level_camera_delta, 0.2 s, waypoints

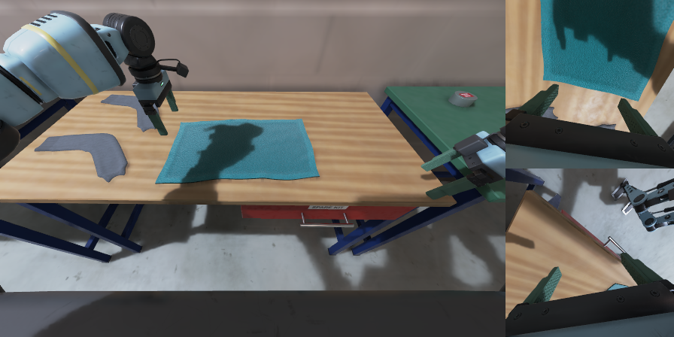R 448 347 242, -36 93 4, -55 -18 -82, 110. L -261 314 446, 0 100 1, 2 1 -100, 110. Base. Head 0 52. Camera 1249, 0 78 62, 100 0 0

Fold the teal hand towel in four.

R472501520507474502500 L500499500
